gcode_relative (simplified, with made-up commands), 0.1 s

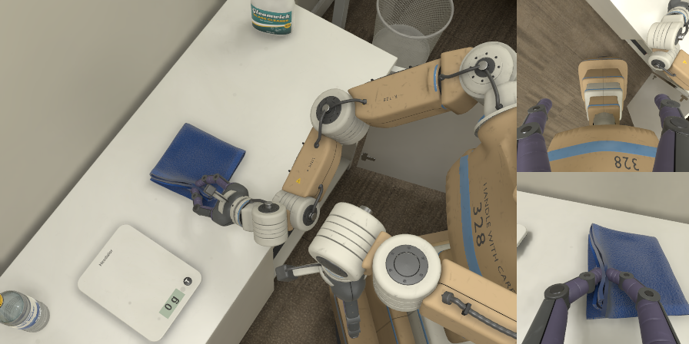R 566 -319 780, 55 -62 -56, -68 -72 13, 0, tips 0 -7 146, 0 10 148. L 362 -7 1111, -7 0 -100, 0 -100 0, 126, tips 0 75 146, 0 -74 147. Camera 490 146 1996, -5 -37 -93, -98 20 -3

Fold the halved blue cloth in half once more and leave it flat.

T1 G91 G1 X1.8 Y0.8 Z-4.6 A0.0 B0.0 C0.0 S0.0
